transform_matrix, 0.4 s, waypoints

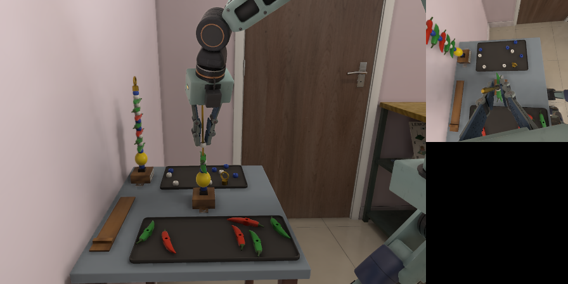R 543 -231 949, 7 -42 -91, -99 -16 0, 16. Camera 598 501 1170, -10 -95 -30, -99 11 0
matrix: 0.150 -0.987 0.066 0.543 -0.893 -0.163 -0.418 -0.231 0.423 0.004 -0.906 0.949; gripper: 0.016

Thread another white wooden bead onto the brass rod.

matrix: 0.150 -0.986 0.069 0.543 -0.894 -0.165 -0.417 -0.230 0.422 0.000 -0.906 0.926; gripper: 0.011
